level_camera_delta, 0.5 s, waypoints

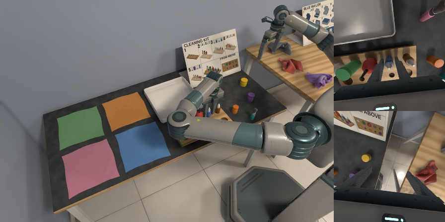R 619 812 1203, 0 100 0, 83 0 56, 128. L 211 962 831, 0 100 0, 90 0 43, 40. Base. Camera 1810, -3 75 66, 100 4 0

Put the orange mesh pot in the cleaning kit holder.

R500500500500500500500 L500472500500500500499
